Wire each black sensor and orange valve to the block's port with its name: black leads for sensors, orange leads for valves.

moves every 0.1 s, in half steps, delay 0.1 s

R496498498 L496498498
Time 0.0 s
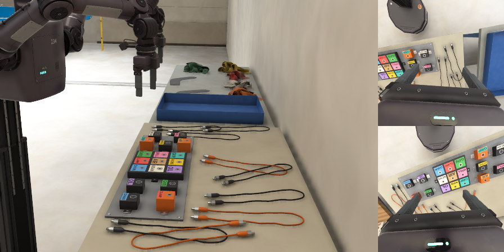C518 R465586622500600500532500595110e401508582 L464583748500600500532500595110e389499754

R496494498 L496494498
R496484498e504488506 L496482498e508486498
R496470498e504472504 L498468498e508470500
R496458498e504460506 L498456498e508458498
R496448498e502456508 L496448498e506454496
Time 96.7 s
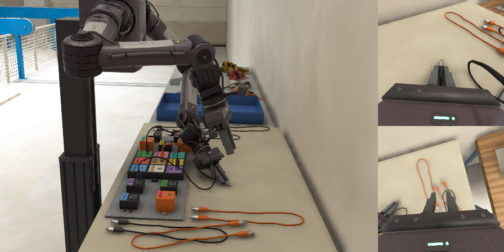C518 R532604530536593492477500403026e437537511 L536659608556561444429500430013e503572709

L480420493497498510500
L463410488491494521500
L453418483486488539500
L446434477481482555500
L447450479482478563500
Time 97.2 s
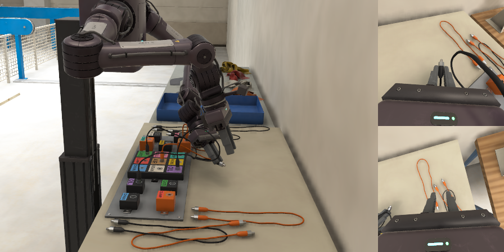C518 R532604530536593492477500403026e437537511 L525639603539571442442469424013e504567719

L451460481486476565500e488516499
L455470483492474565500e493516482
L455476483494472564500e494520470
L455480485498472564500
L453482485502472564500
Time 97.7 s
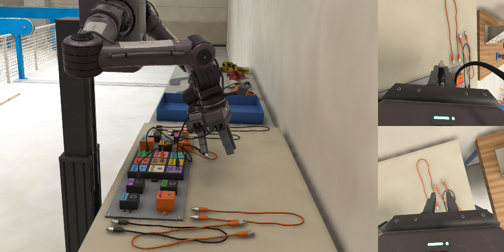C518 R532604530536593492477500403026e437537511 L514632599511581442486444419013e501572715

L453484483506470564500
L455490483510468564500
L455494483516468563500
L453498483520470561500
L453502483522470559500
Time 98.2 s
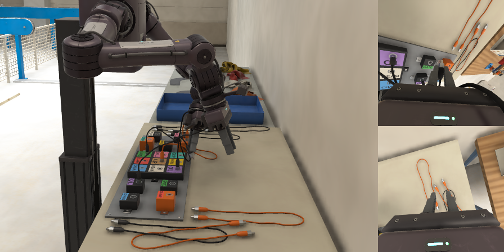C518 R532604530536593492477500403026e437537511 L501630593474583450545465418013e500576700

L451510483526470557500e514486437
L451528481527474550500e520476439
L457542483524480539500e506486441
L469550490515488521500e494500460
L482550497504496508500
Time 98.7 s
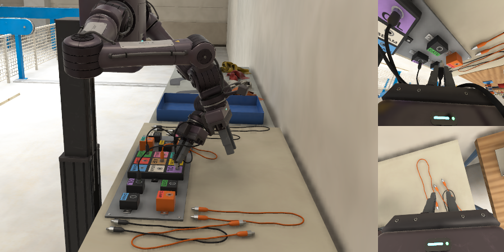C518 R532604530536593492477500403026e437537511 L491639588454579459566499425013e501574687

L494540502
L498524504
L498514504
L498510502
L498506502
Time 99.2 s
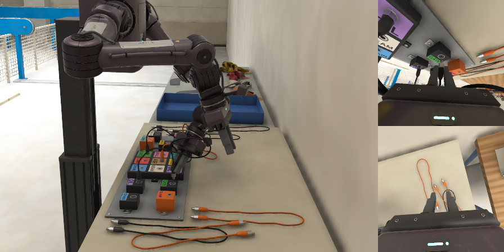C518 R532604530536593491477500403026e437537511 L490646588453578459566500425013e500575685

hold
hold
hold
hold
hold
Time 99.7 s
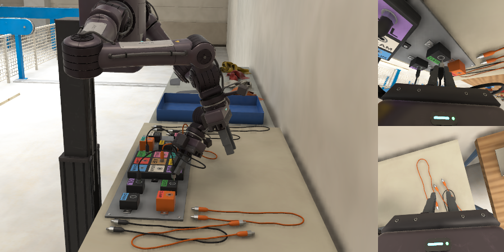C518 R532604530536593492477500403026e437537511 L490647588453578459566500425013e500575685

hold
hold
hold
hold
hold
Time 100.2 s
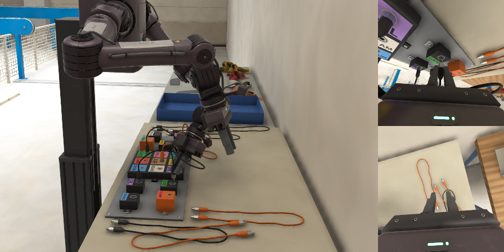C518 R532604530536593492477500403026e437537511 L490647588453578459566500425013e500575685

hold
hold
L494506502500500504500
L492512502502500506500
L494510502502500504500
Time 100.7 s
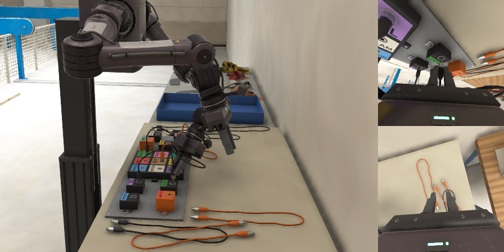C518 R532604530536593492477500403026e437537511 L490648588452577459566502425013e499575684

L496506500
L498506502498500502500
L498508504
L500512504496500502500
L498514502496500504500
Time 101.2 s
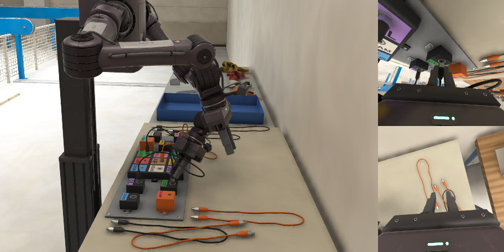C518 R532604530536593492477500403026e437537511 L490650588450576458566502425013e499576683

L496518502
L494520502
L494524502
L494528502
hold
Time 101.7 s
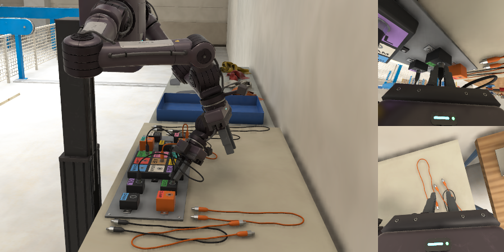C518 R532604530536593491477500403026e437537511 L490652588448574457566502425013e498576681

L494518502
L496508502506498494500
L496498504507498492500
L496496504
L496496504504500498500
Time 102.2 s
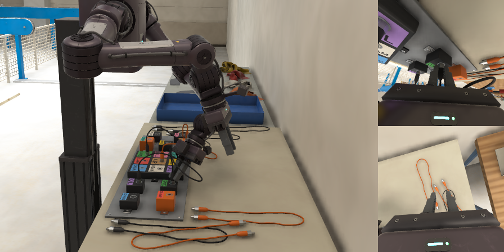C518 R532604530536593492477500403026e437537511 L490652588451577459566502425013e498576683

hold
hold
hold
hold
hold
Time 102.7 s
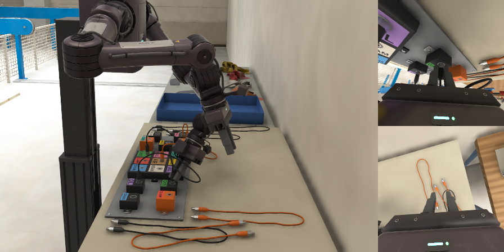C518 R532604530536593492477500403026e437537511 L490652588452578460566502425013e498576682

hold
hold
L496496502500502502515
hold
hold
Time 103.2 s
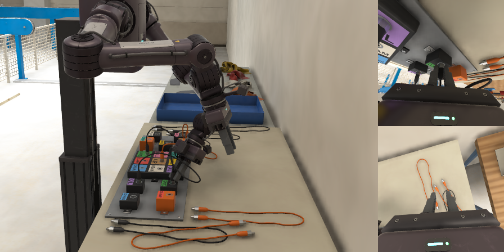C518 R532604530536593492477500403026e437537511 L489652588451577460566503425027e498576682

hold
hold
hold
L513472515
L526440528
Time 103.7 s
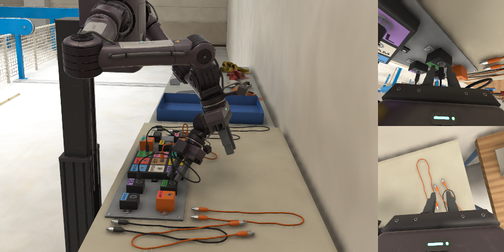C518 R532604530536593492477500403026e437537511 L491650589451577460566503425028e499575683

L529416540e531476546
L521404551500500500504e544458561
L514410571e551440583
L508424592e548428597
L503440608504496504500e533428604
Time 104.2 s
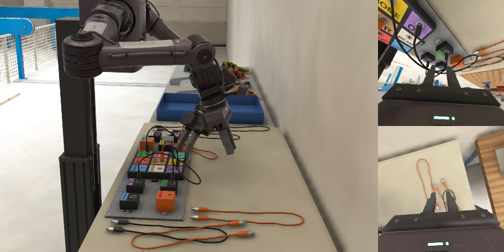C518 R532604530536593492477500403026e437537511 L497625608451578460566503425032e511563704

L501452616511490509500e514436603
L499464620519480515500e502442594
L500474622529472520500e491446587
L500482626538464524500e487444579
L500488626544458525500e486438569
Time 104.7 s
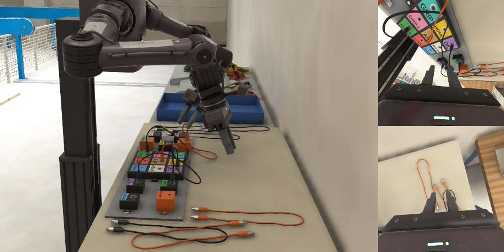C518 R532604530536593492477500403026e437537511 L497617642448579467580531449032e510546731

L500492624548454525500e486434559
L497496620550454525500e483438549
L497502614550452523500e488440537
L499506610551452521500e488444529
L499508606553452519500e489452521
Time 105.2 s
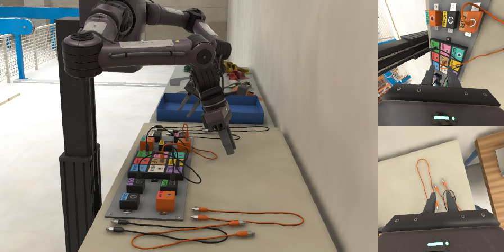C518 R532604530536593492477500403026e437537511 L497617670443580478581558503032e505530745

L497512606553452517500e489462519
L496516604553454515500e487472513
L496518602553454513500e493480512
L498522600553454511500e493490508
L498526602555452509500
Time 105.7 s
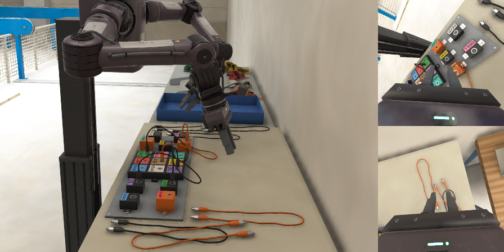C518 R532604530536593492477500403026e437537511 L497622701439579493553547570032e501522750

L496534604557452507500
L494542605556454505500
L495552607552458503500
L496562602548462501500e507526492
L498576590534472500500e515534483
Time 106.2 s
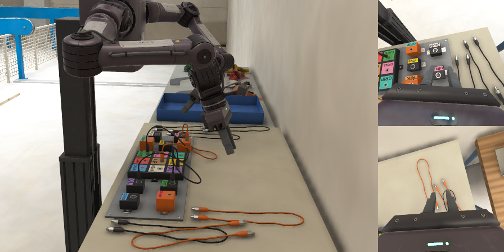C518 R532604530536593491477500403026e437536511 L496637729436577506516506598032e499528752

L498584572520484499500e515546479
L497580546510494499500e511556477
L497566522e510546475
L498538506e509524481
L498512500
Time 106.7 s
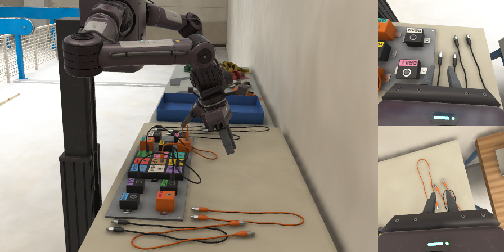C518 R532604530536593491477500403026e437537511 L496653738435576507511500599032e501539746

L498500500500500498500
hold
L498498500500500500494
hold
hold
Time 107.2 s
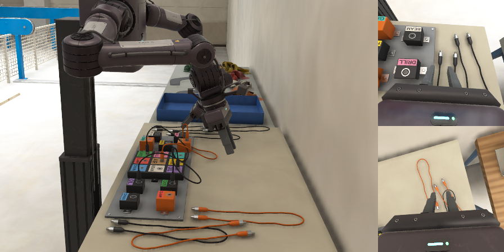C518 R532604530536593491477500403026e437537511 L496654738436576508511500599032e501539746

hold
hold
hold
L494500502
L470508504500500498500
L448520505
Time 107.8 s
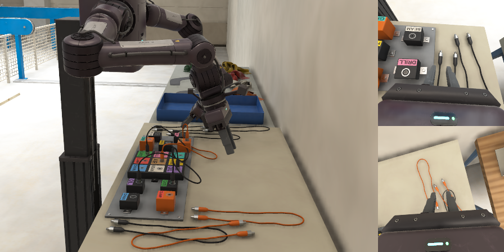C518 R532604530536593491477500403026e437537511 L495654738436576508511500599026e500539748

L446530507
L458536507e484528505
L476536503
L490530501
L498516498
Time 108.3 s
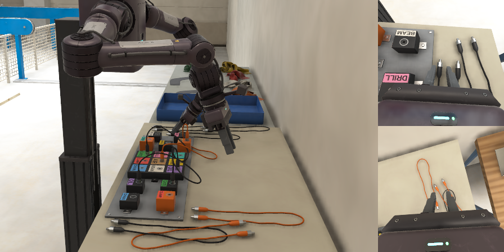C518 R531604530536593491477500403026e437537511 L485663740436577508511500599026e497545749

hold
hold
L496498500500500498474
hold
hold
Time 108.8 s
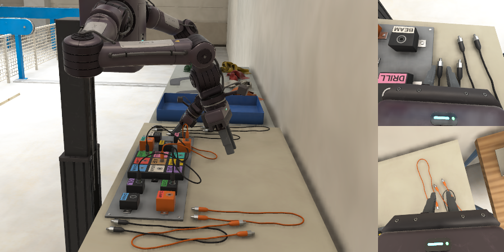C518 R532604530536593491477500403026e437537511 L485664739437577508511500599026e496545749

L500500500
hold
hold
hold
hold
L498472500
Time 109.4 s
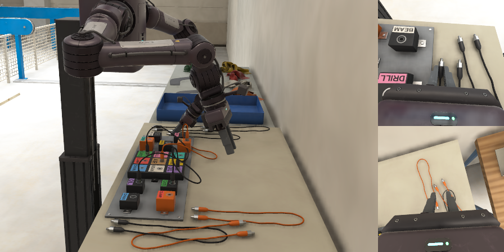C518 R532604530536593491477500403026e437537511 L485664739437577508511500599013e497545749

L500440498
L503418490495500490500
L507406482491502481500
L508414475486502463500
L510430469481504445500
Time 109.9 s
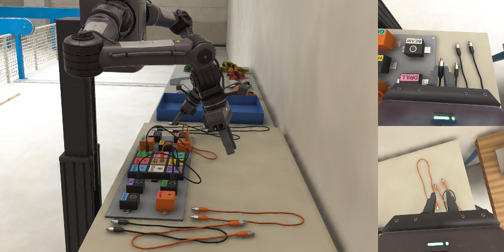C518 R532604530536593492477500403026e437537511 L487643736450587503513504599013e480530764

L512446467478504435500
L512458467480504433500
L514468467482506433500
L514474467482506433500
L516480469484504431500
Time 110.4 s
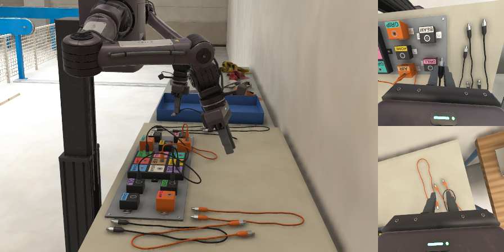C518 R531604530536593491477500403026e437536510 L491632726510599486523511597013e432522770

L514486471486504431500
L509492481491504444500
L505498490496502462500e459500479
L505504490496502472500e481506491
L505506492496502474500e521494511
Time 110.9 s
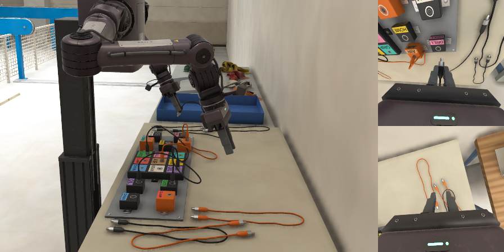C518 R531604530536593491477500403026e438536510 L494630721550584479529507595013e412519762

L502506496496502474500e586476537
L503510492496502474500e649488551
L505522488496500474500e673530541
L507528484496498474500e660574520
L507530484496498474500e630596498
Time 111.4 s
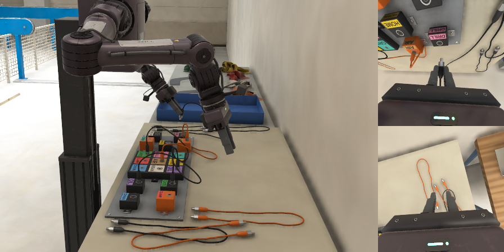C518 R532604530536593491477500403026e437536510 L496634718567570475532503595013e447523772

L505534486499500480500e593588486
L503542490499500490500e557572482
L500538496e527548486
L500526500e511528491
L500516502e502514496
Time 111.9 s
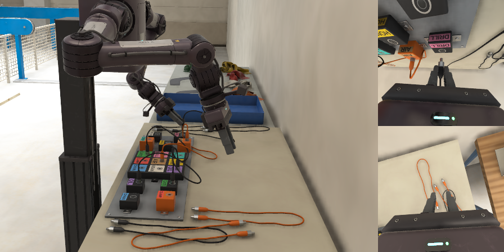C518 R531604530536593491477500403026e437536510 L497645715575561474532500595013e462540768

L500512500
L498506500
hold
hold
hold
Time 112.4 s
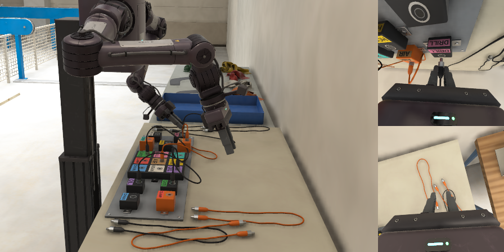C518 R531604530536593491477500403026e437536510 L497646715575561475532500595013e462541768

L498504500502500494500
L498506500503500490500
L498506500502500492500e498520494
L498506500e490510499
L496508500500500498500e494510498
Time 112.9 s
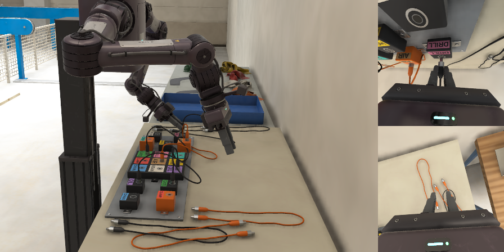C518 R532604530536593491477500403026e437536510 L497648715578558475532498595013e462546766

L498510500500500496500e498514496
L498510500498500496500e498518492
L498514500498500496500e498520492
L498518500e498516494
L500518500500500500500e496516494
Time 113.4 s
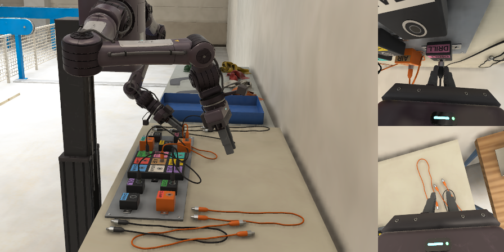C518 R531604530536593492477500403026e437536510 L497650715580554475532497595013e461550765

L500522500e496512496
L502522500e496512496
hold
hold
L498510502503500510500
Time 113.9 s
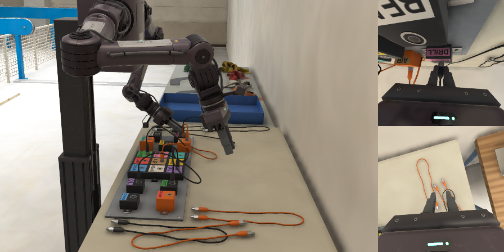C518 R531604530536593492477500403026e438536510 L497651715581553474532497595013e460552764

L498500502505500514500e489472513
L498498502
L496498502
hold
hold
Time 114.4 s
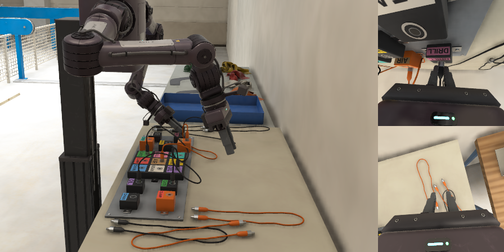C518 R532604530536593491477500403026e437536510 L497651715578558475532498595013e458548766

hold
L496498502500500500515
hold
hold
hold
hold
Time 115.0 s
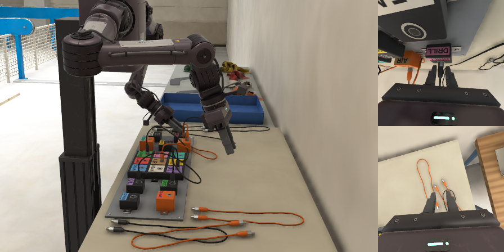C518 R532604530536593491477500403026e437536510 L497651715578558475532498595028e458548766

hold
hold
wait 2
L472476508
L449448519
L448424537500500502500
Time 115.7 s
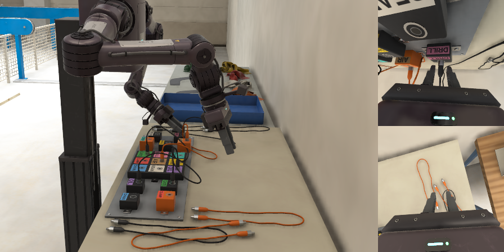C518 R532604530536593491477500403026e437536510 L493648717578558475532498595028e456543768

L465414548500500506504
L487438551502500526500
L505468548503498548500e472334500
L511484543506498558500e493354482
L508494538508498562500e512384475
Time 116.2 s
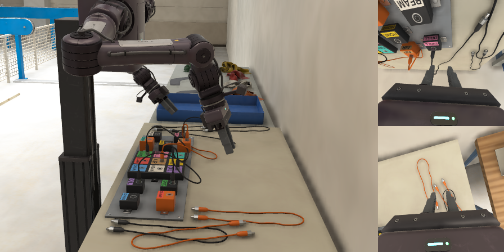C518 R531604530536593491477500403026e438536510 L489632730557579478530505595032e449506770

L506498530507498550500e517430479
L499498516504500526500e511470489
L496498506
hold
hold
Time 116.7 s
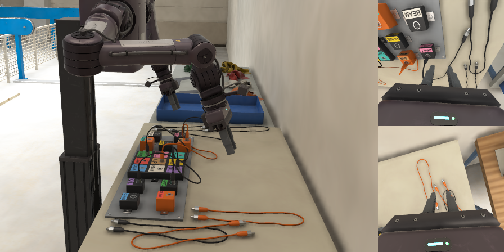C518 R532604530536593491477500403026e437536510 L489632734537591481528508596032e451496767

hold
hold
L502502496
hold
hold
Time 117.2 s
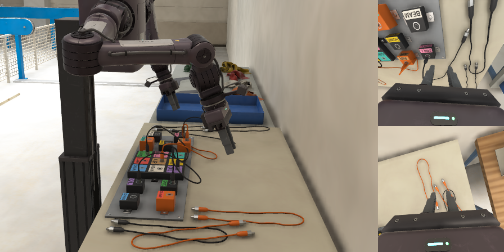C518 R532604530536593491477500403026e437536510 L490632733537591481528508596032e451497767

hold
L503500512507500516500
L509502523514502531500
L512502525517504541500e512506503
L509504523517504545500e519536511
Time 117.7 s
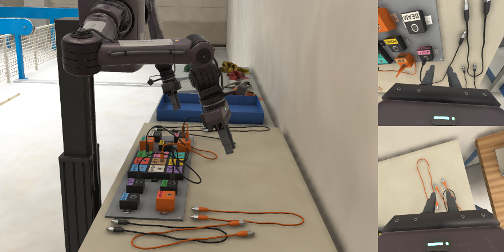C518 R531604530536593491477500403026e437536510 L491632737523596487528506596032e452497767

L507506524519502547500
L507508524519502545500
L505508524519502543500
L503508518514502537500
L500506508509502523500
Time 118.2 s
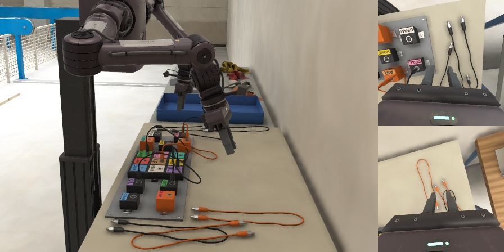C518 R532604530536593491477500403026e437536510 L494634743482598503529502596032e457525771

L498504504507502514500
L496504500505502512500
L498506496503502510500e520532493
L500508498502500508500e528510494
L502504506502500508500e532500494
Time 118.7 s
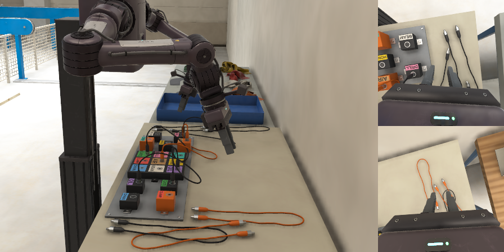C518 R531604530536593491477500403026e437536510 L494636743469595508530502595032e461535769

L500504504503500510500e538500492
L500504500503502510500e540496492
L498504502505502510500e543492489
L500500508504500508500e541488489
L501500510504500508500e535492490
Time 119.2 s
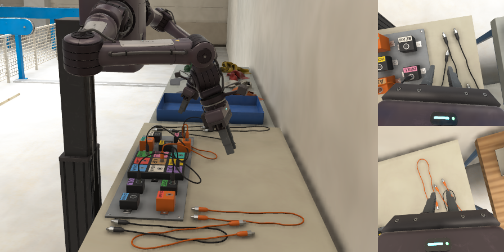C518 R532604530536593491477500403026e437536510 L495637744461591511530501595032e471533767

L499504508505500510500e535498488
L498504506505502510500e537500486
L503522510507502520500e564514468
L505550518512502535500e616536429
L509564519514502533500e617542413
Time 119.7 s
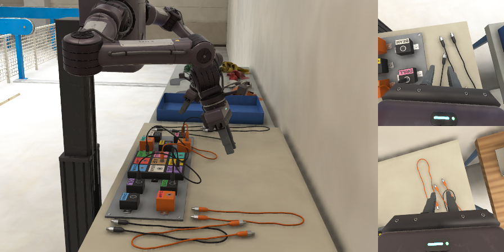C518 R531604531536593491477500403026e437536510 L495644748444581518531501595032e488536758

L511562513509502515500e576534431
L500546506e532524464
L494520502
hold
hold
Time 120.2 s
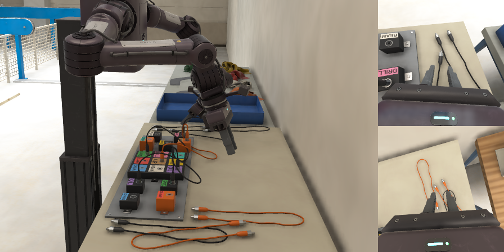C518 R532604530536593491477500403026e437536510 L497653749439576521532499595032e498541749

hold
L502500500500500500492
hold
hold
hold
